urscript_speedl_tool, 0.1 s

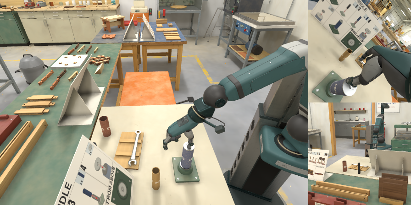R 82 520 431, 0 100 0, -99 0 -12, 49, tips 22 3 123, 15 89 124, 7 44 74. Base. Camera 695, -1 59 81, 100 1 0

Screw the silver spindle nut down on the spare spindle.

speedl(in_tool([-0.028, 0.009, -0.001, 0.00, 0.00, 0.00]), a=5)
rq_move(133)
set_thumb([0.000, 0.000, 0.000])
set_index([0.000, 0.000, 0.000])
set_middle([0.000, 0.000, 0.000])
set_base([0.000, 0.000, 0.00])
